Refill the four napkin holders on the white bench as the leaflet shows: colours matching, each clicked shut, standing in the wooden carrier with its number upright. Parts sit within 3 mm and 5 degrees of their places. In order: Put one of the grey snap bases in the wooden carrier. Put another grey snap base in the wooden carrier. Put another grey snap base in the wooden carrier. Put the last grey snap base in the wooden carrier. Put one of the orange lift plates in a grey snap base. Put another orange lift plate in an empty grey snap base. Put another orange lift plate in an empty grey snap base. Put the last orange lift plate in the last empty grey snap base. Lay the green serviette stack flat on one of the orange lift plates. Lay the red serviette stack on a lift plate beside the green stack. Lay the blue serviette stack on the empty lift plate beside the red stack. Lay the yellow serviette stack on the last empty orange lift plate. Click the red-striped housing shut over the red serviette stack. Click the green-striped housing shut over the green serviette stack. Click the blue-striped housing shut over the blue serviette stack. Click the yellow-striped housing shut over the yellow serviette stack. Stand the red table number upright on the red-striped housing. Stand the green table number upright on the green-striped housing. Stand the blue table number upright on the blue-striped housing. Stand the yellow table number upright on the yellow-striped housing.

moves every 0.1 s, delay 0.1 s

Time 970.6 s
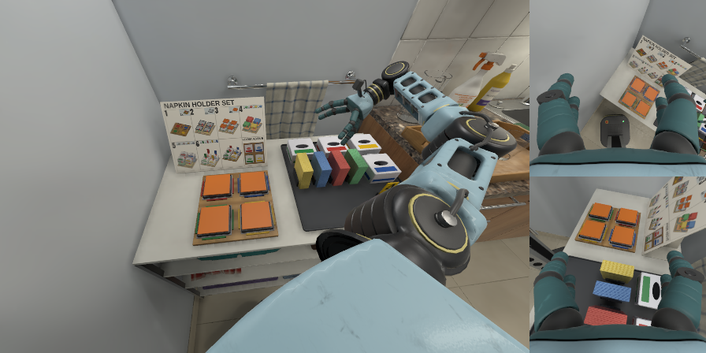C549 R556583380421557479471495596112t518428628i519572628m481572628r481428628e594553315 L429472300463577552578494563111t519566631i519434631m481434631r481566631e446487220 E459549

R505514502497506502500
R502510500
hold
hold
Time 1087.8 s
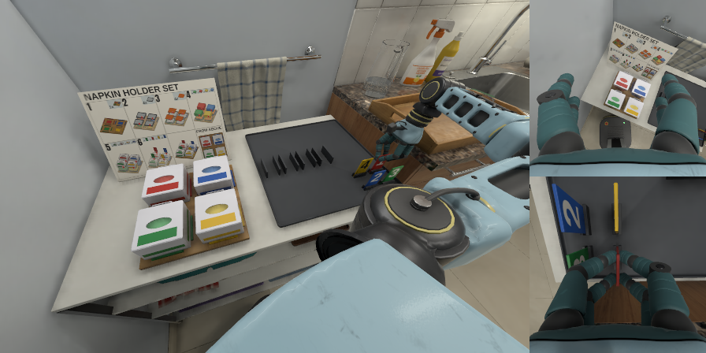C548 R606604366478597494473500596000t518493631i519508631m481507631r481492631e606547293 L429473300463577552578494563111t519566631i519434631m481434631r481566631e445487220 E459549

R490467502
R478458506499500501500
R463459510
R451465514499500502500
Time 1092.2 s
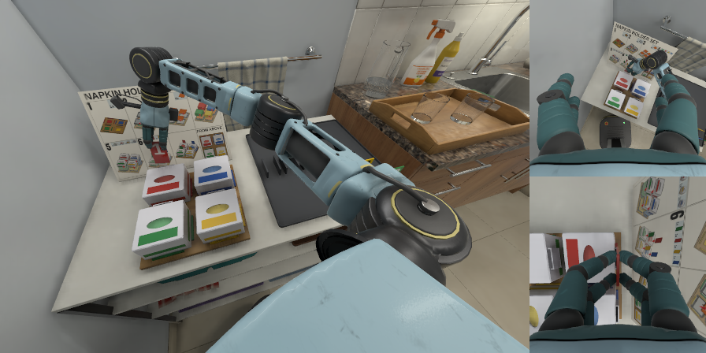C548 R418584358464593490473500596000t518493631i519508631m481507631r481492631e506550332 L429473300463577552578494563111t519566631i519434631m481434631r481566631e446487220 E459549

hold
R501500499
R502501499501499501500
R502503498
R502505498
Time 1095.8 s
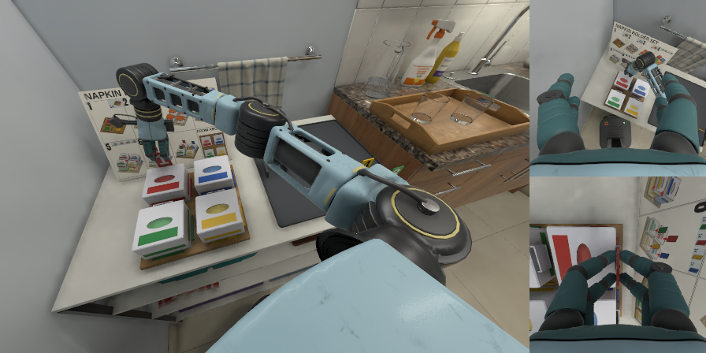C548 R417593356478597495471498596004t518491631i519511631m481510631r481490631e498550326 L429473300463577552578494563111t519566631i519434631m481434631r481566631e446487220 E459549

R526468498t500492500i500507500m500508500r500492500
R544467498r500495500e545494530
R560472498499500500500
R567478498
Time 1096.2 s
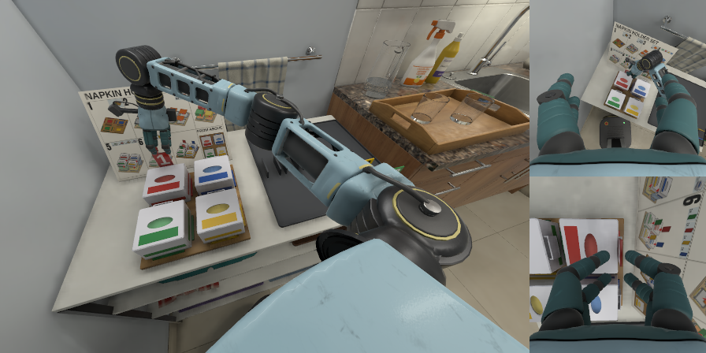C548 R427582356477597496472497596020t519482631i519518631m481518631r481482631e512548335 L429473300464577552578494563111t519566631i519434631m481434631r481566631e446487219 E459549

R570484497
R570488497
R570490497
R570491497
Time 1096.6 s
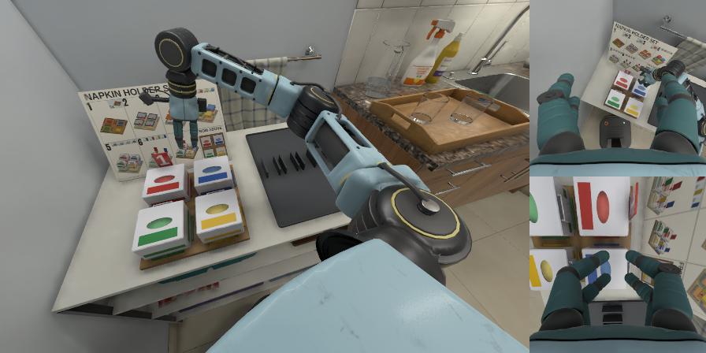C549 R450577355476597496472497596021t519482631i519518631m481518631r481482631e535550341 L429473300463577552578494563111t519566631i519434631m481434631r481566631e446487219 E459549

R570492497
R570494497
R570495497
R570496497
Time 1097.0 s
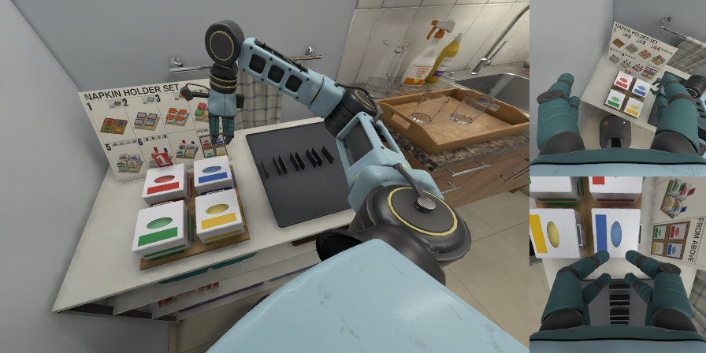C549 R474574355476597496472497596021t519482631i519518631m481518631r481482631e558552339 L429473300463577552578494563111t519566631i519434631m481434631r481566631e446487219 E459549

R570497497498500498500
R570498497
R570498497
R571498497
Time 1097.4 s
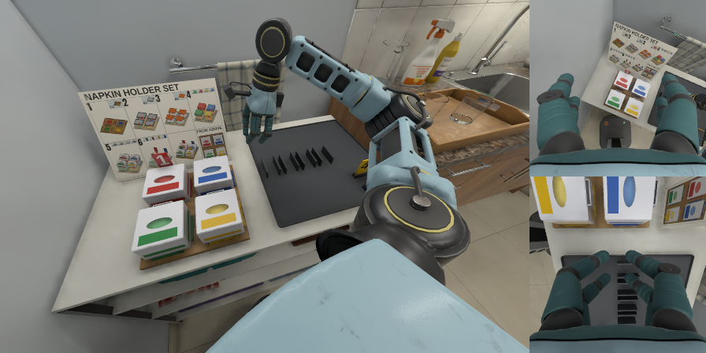C549 R498573354477597495472498596021t519482631i519518631m481518631r481482631e579550330 L429473300464577552578494563111t519566631i519434631m481434631r481566631e446487219 E459549

R571499497
R570500497e546492455
R570501497
R570502497
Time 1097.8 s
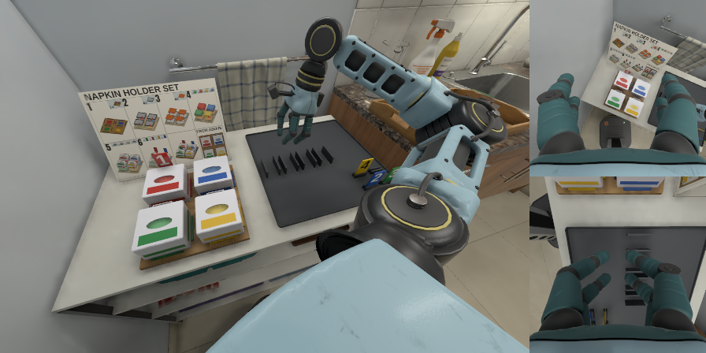C548 R520573354478597495472499596021t519482631i519518631m481518631r481482631e592547318 L429473300464577552578494563111t519566631i519434631m481434631r481566631e445487219 E459549

R570502497
R570503497
R570504497
R570505497
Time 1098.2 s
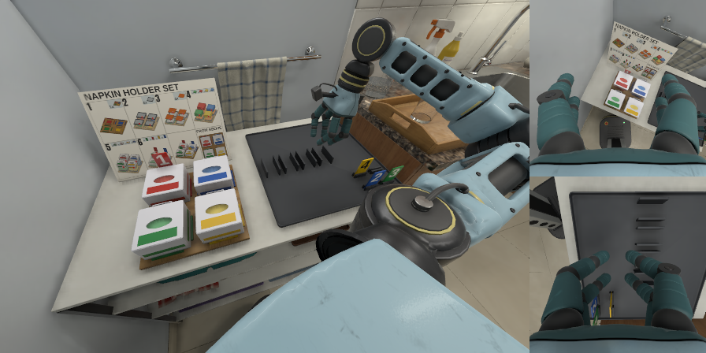C548 R547574353478597494472499596021t519482631i519518631m481518631r481482631e605545297 L429473300464577552578494563111t519566631i519434631m481434631r481566631e445487220 E459549

R570506497e511494462
R571507497e508492465
R571509497e505494473
R570510497
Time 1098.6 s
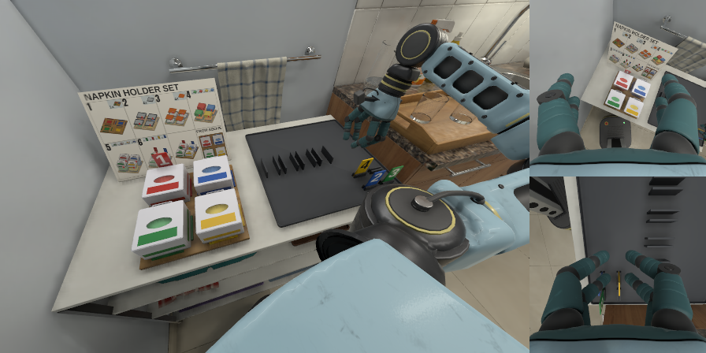C548 R571577352477597494472499596021t519482631i519518631m481518631r481482631e608544285 L429473300463577552578494563111t519566631i519434631m481434631r481566631e445487220 E459549

R569513497500501499500
R569516497
R566521497
R562526497
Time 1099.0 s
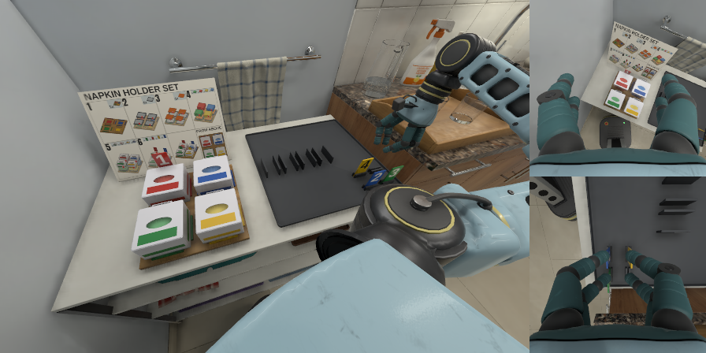C548 R595582352477597494472499596021t519482631i519518631m481518631r481482631e608544280 L429472300463577552578494563111t519566631i519434631m481434631r481566631e445487220 E459549

R546531498500500498500
R529533498
R514525499
R506515499
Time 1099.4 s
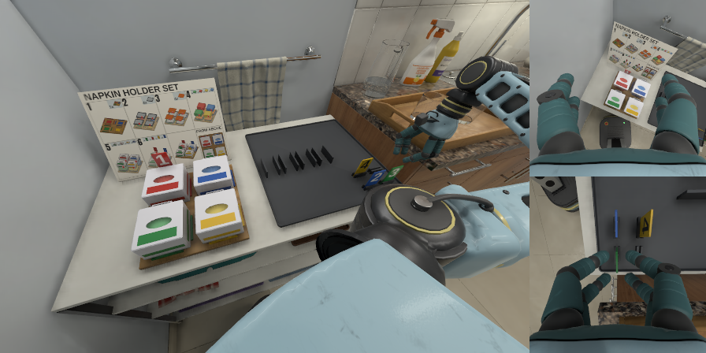C548 R609592351477597493472500596021t519482631i519518631m481518631r481482631e608545279 L429472300463577552578494563111t519566631i519434631m481434631r481566631e445487220 E459549

R501506499
hold
hold
hold
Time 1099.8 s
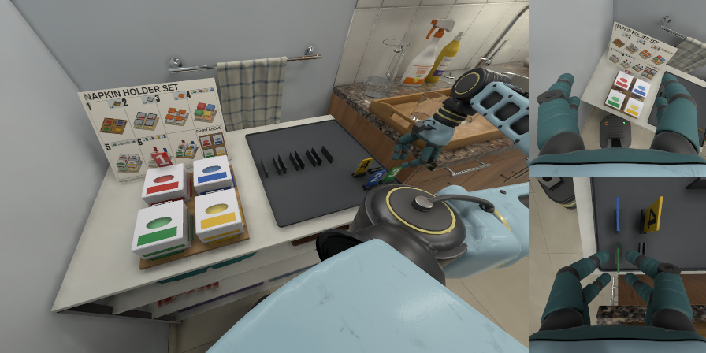C548 R610595351478597494472500596021t519482631i519518631m481518631r481482631e609546279 L429472300463577552578494563111t519566631i519434631m481434631r481566631e445487220 E459549

R500509499
R500518500
R500524500
R500523500
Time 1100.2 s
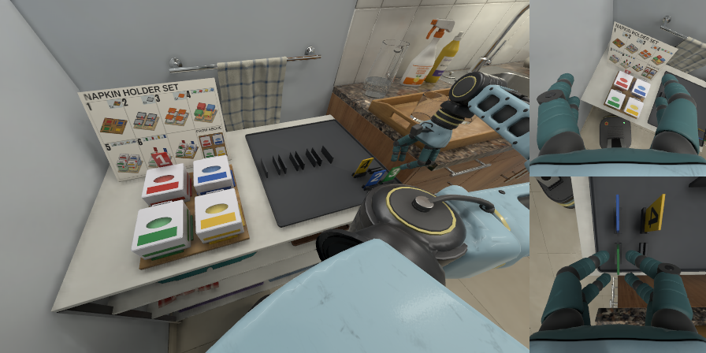C548 R611599351478597494472500596021t519482631i519518631m481518631r481482631e609547280 L429472300463577552578494563111t519566631i519434631m481434631r481566631e445487220 E459549

R500516499
R500509498
R500503498
hold
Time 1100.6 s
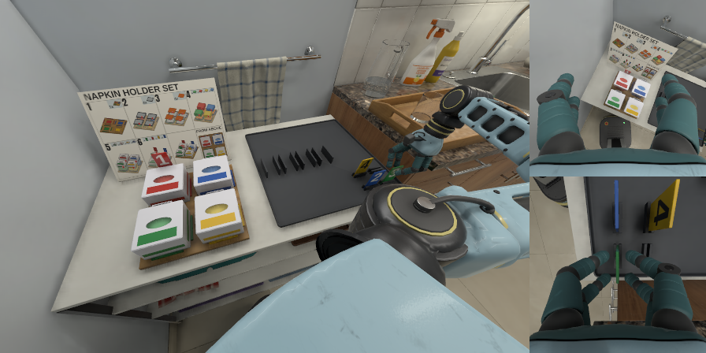C548 R611605351478597494472500596021t519482631i519518631m481518631r481482631e609548279 L429472300463577552578494563111t519566631i519434631m481434631r481566631e445487220 E459549

hold
R498499499
R497499498t500505500i500495500m500495500r500504500
hold
Rt500505500m500495500
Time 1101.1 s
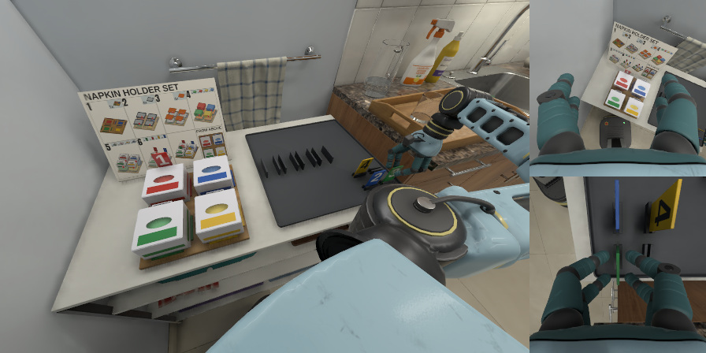C548 R610605351479597494472500596016t519484631i519516631m481516631r481483631e609548279 L429472300463577552578494563111t519566631i519434631m481434631r481566631e445487220 E459549

Rt500505500i500495500m500495500r500504500
Rt500505500i500495500m500495500r500504500
Rt500505500m500495500
Rt500505500i500495500m500495500r500504500
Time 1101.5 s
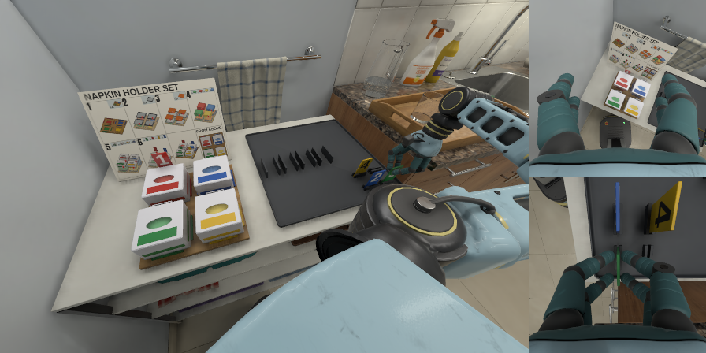C548 R610605351479597494472500596005t518490631i519510631m481510631r481488631e609548279 L429472300463577552578494563111t519566631i519434631m481434631r481566631e445487220 E459549

Rt500505500i500495500m500495500r500504500
Rt500500499i500501500m500500499
Ri500501499m500500499r500504500
Rt500505498i500494498m500494498r500503499
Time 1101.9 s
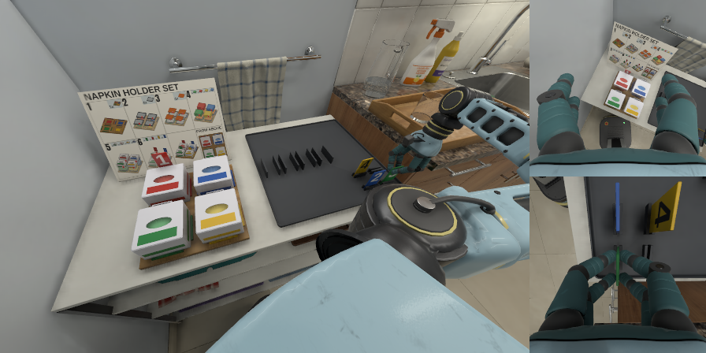C548 R610605351479597494472500596002t518492631i519510632m481509632r481491631e609548279 L429472300463577552578494563111t519566631i519434631m481434631r481566631e445487220 E459549

Rt500509498i500488496m500488496r500507497
Rt500512496i500483493m500483493r500513494
Rt500511495m500484492r500514493
R499498499
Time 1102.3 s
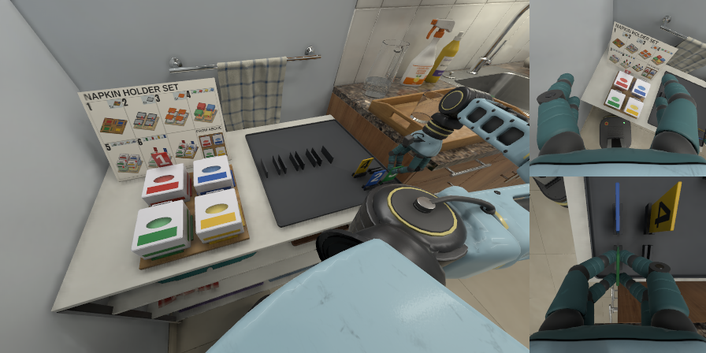C548 R610605351478597494472500596000t518493631i519508631m481507631r481492631e609548279 L429472300463577552578494563111t519566631i519434631m481434631r481566631e445487220 E459549

R499490498r500513493
R499479498i500484492
R499461498
R497448498e499492503
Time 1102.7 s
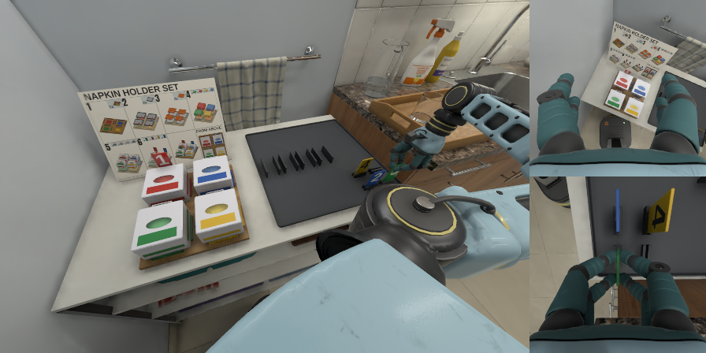C548 R610599351479598494472500596000t518493631i519508631m481507631r481492630e609546278 L429472300463577552578494563111t519566631i519434631m481434631r481566631e445487220 E459549

R486442496500500501500e499489502
R472444494e498481500
R458452492499500502500e497478497
R447460490e498484497 Le500500501
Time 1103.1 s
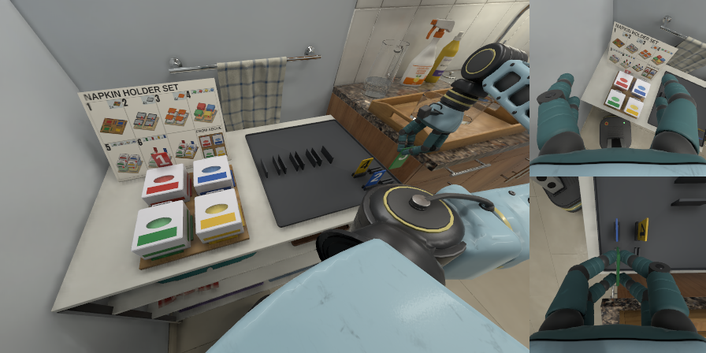C548 R604582350478597494473499596000t519494631i519508631m481507631r481492630e608543278 L429473300463577552578494563111t519566631i519434631m481434631r481566631e445487220 E459549

R441468489499499502500
R438474488499499503500
R436479487
R435482487499500503500
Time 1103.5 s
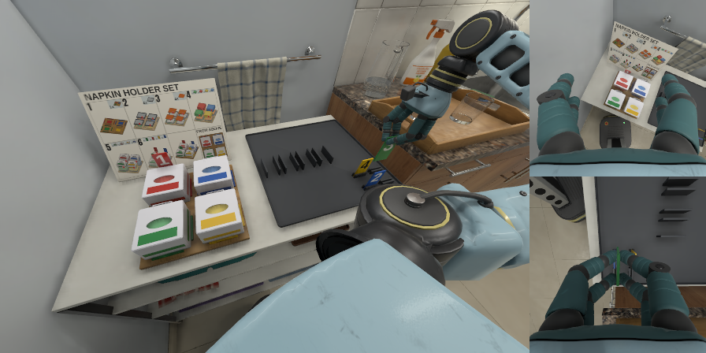C548 R581570346477597494472500596000t519494631i519508631m481507631r481492630e608538278 L429473300463577552578494563111t519566631i519434631m481434631r481566631e445487220 E459549

R434485487499500503500
R433488487499500503500
R433490487499500503500
R433491487499500503500
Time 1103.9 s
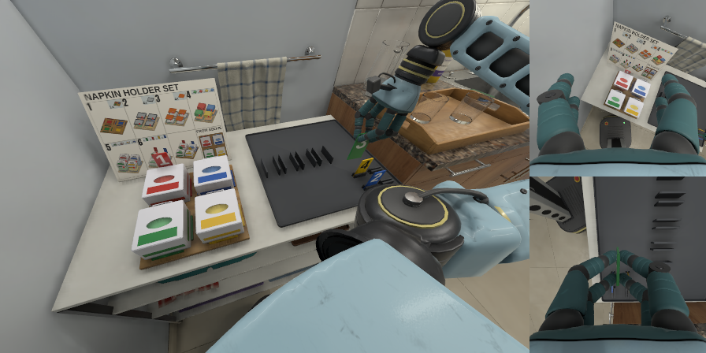C548 R561566343476597493472500596000t519494631i519508631m481507631r481492630e607537281 L429473300463577552578494563111t519566631i519434631m481434631r481566631e445487220 E459549

R433492487499500503500t500511495m500485493r500512494
R432494486
R432495486499500503500e487506544
R432496486
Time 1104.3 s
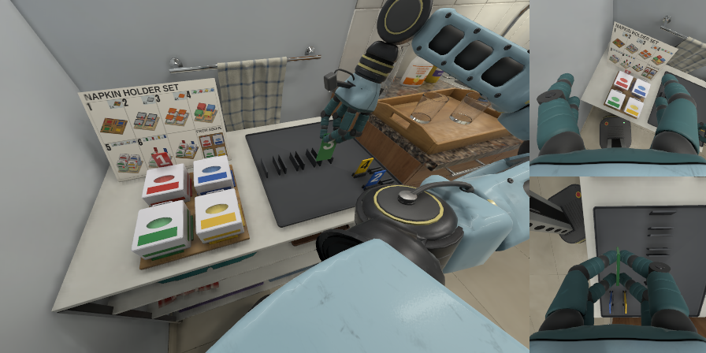C548 R535563339474596492472500596000t519494631i519508631m481507631r481492630e604536296 L429473300463577552578494563111t519566631i519434631m481434631r481566631e445487220 E459549

R432497487499499504500
R432498487
R432499486
R432500486500500503500e438544568
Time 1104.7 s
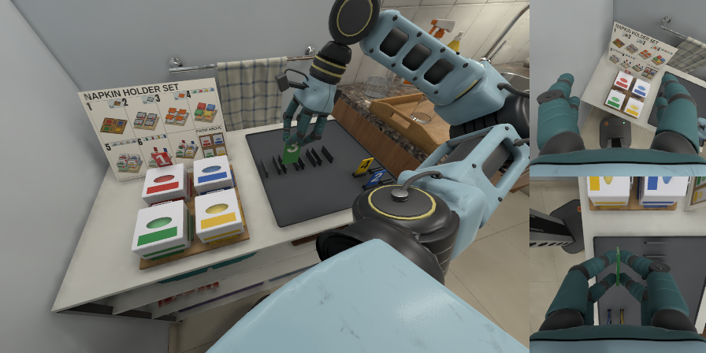C548 R512562335472596491471500596000t519494631i519508631m481507631r481492630e592544318 L429472300463577552578494563111t519566631i519434631m481434631r481566631e445487220 E459549

R431501486499500504500e430539558 Le500499500
R431502486e427528545
R432503485e429516534
R433504485500500502500e437504524 Le500501502
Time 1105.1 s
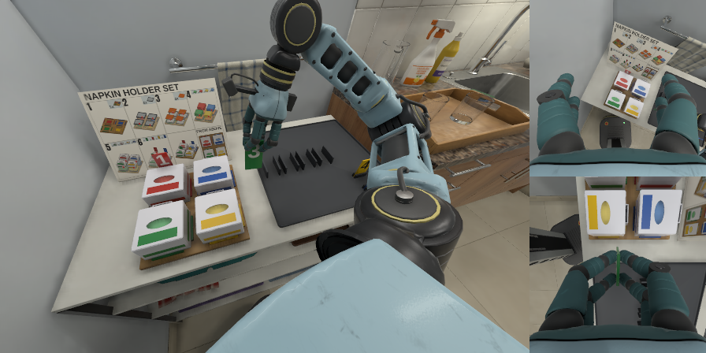C549 R489563331470595490471501596000t519494631i519508631m481507631r481492630e567556336 L429472300463577552578494563111t519566631i519434631m481434631r481566631e446487220 E459549

R433505486e443497517
R434507486500500503500 Le499498499
R434509487
R434510487501500503500
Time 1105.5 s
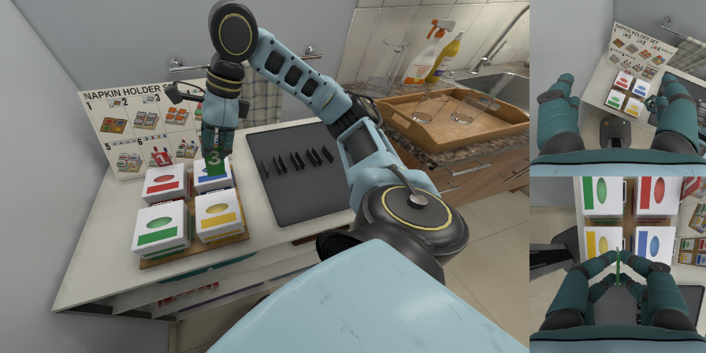C548 R465566326469594489471501596000t519494631i519508631m481507631r481492630e546555341 L429472300463577552578494563111t519566631i519434631m481434631r481566631e446487220 E459549

R434513487501500503500
R435516487500500504500
R438521488
R442525488
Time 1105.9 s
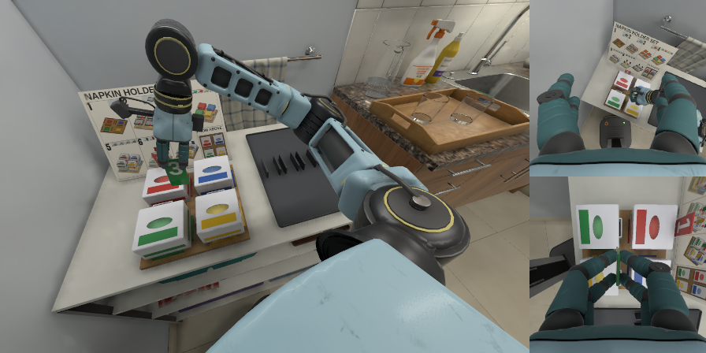C548 R443571322467594489471501596000t519494631i519508631m481507631r481492630e527556340 L429473300463577552578494563111t519566631i519434631m481434631r481566631e446487220 E459549

R455529491501501503500
R469530494
R484525497
R494516499500500502500
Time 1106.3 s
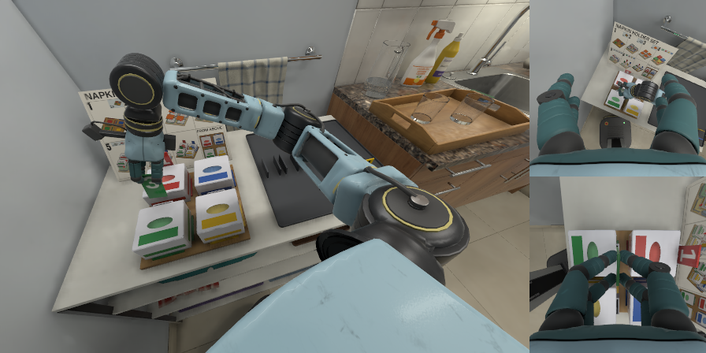C548 R430581320465593490472500596000t519494631i519508631m481507631r481492630e518560337 L429473300463577552578494563111t519566631i519434631m481434631r481566631e446487220 E459549

R500510500
R501505500
hold
Rt500512494i500483491m500486493r500512495
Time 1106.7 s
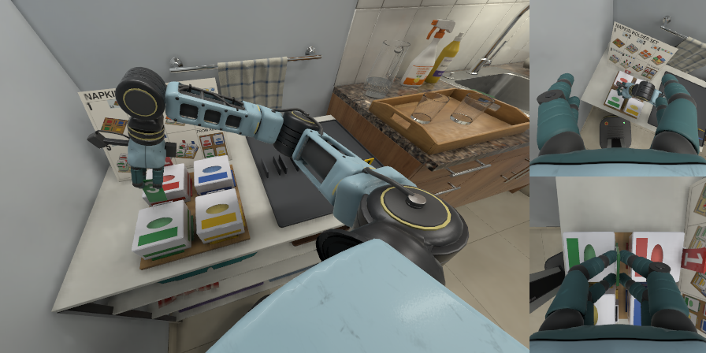C548 R429583320464593489472500596000t519494631i519508631m481507631r481492630e519561337 L429473300463577552578494563111t519566631i519434631m481434631r481566631e446487220 E459549

hold
hold
R500501499501499501500
R500503498503497501500
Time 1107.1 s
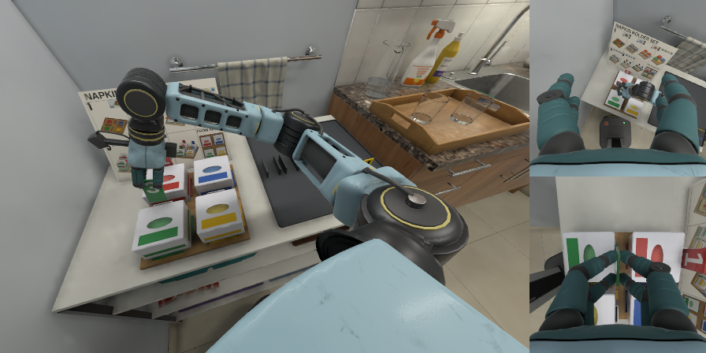C548 R429584320464593489471500596000t519494631i519508631m481507631r481492631e519561337 L429473300463577552578494563111t519566631i519434631m481434631r481566631e446487220 E459549

R501504498504497501500
R501505498
R501505498
R501504496
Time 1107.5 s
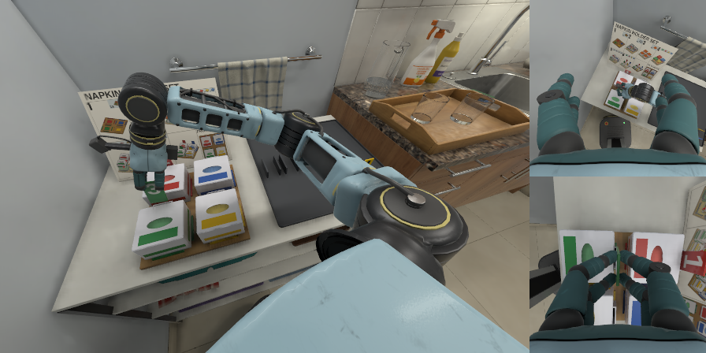C548 R429585320463593492469496595000t519494631i519508631m481507631r481492631e520562337 L429473300463577552578494563111t519566631i519434631m481434631r481566631e446487220 E459549

R502502494
R502501494
R502503496
R502504498
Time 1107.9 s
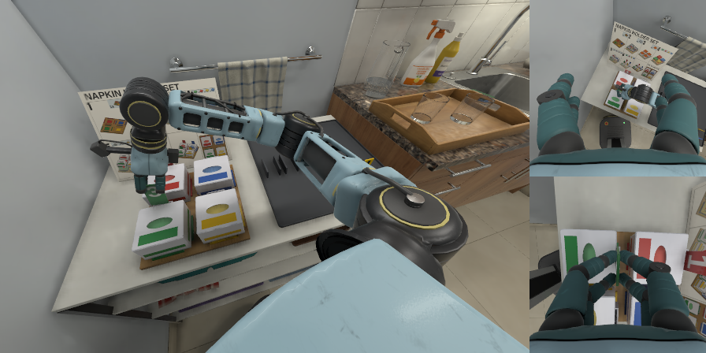C548 R430587319463593492469496595000t519494631i519508631m481507631r481492631e520563337 L429473300463577552578494563111t519566631i519434631m481434631r481566631e446487220 E459549

R504503500
R505502501
R503502500500500498500
R500503499501500497500
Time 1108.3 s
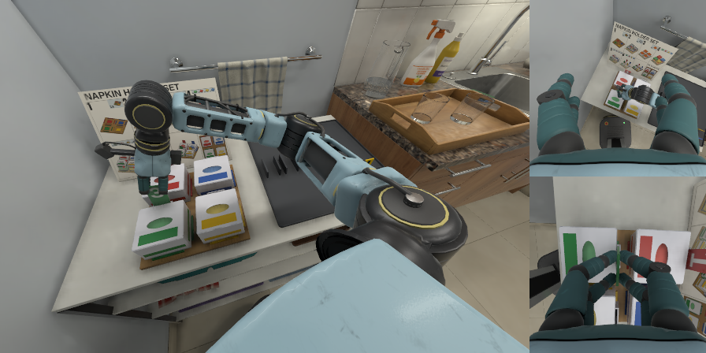C548 R431588319463593492469496595000t519494631i519508631m481507631r481492631e521563337 L429473300463577552578494563111t519566631i519434631m481434631r481566631e446487220 E459549

R496504499501500495500
R495504498502500494500
R494504498502500493500
R494503498502500493500
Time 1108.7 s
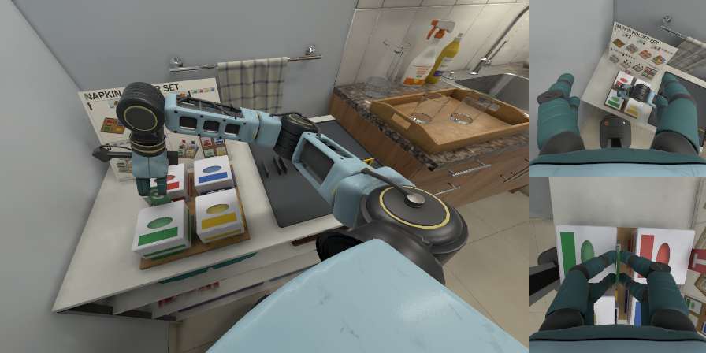C548 R430589319469595493469497595000t519494631i519508631m481507631r481492631e518563337 L429473300463577552578494563111t519566631i519434631m481434631r481566631e446487220 E459549

R494503498502500493500
R496504498502500495500
R498504498
R499506499501500499500
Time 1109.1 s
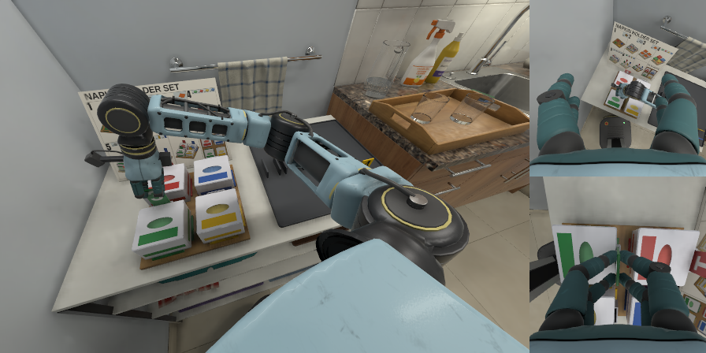C548 R428591319477597495468497595000t519494631i519508631m481507631r481492631e513561335 L429473300463577552578494563111t519566631i519434631m481434631r481566631e446487220 E459549

R500506499501500499500
R500507499
R500506499
hold
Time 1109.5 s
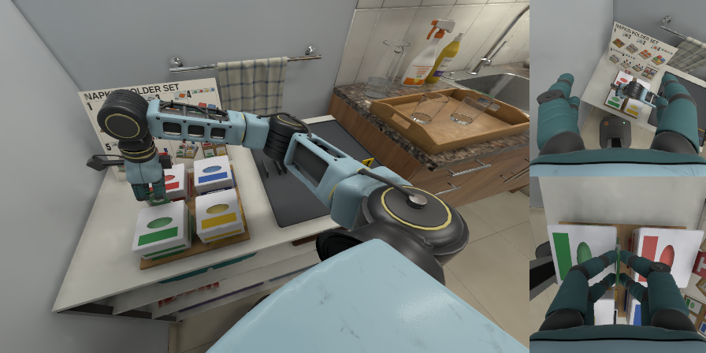C548 R428594319478597496468497595000t519494631i519508631m481507631r481492631e512562334 L429473300463577552578494563111t519566631i519434631m481434631r481566631e446487220 E459549

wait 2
R500499499t500508496i500488495m500491496r500507497
Rt500502499i500497499m500498499r500502499
R500498499t500498500i500502500m500502500r500498500
R501496499t500497500i500504500m500504500r500496500
R504486500t500493500i500506500m500507500r500493500
